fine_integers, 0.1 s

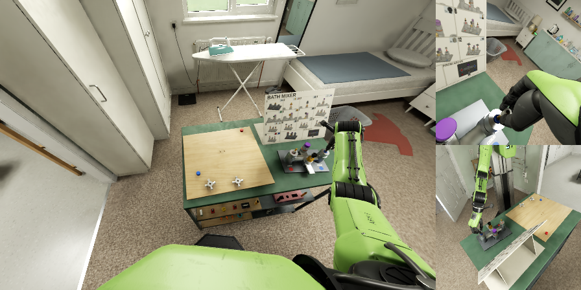R 612 -526 137, 0 0 -100, 54 -84 0, 6, tips 15 34 125, 25 55 126, 6 57 125, -10 42 57. Base. Camera 124 6 734, 60 5 -80, 9 -100 0
61160,-52598,13693,-30135,-8877,22,648,1529,3448,12468,2476,5452,12584,640,5739,12534,-979,4197,5710,0,0,0

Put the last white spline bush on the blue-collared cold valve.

61066,-52630,13069,-30093,-9008,22,0,1585,4298,12207,2276,4752,12384,602,5376,12362,-975,4160,5732,-2,0,-1
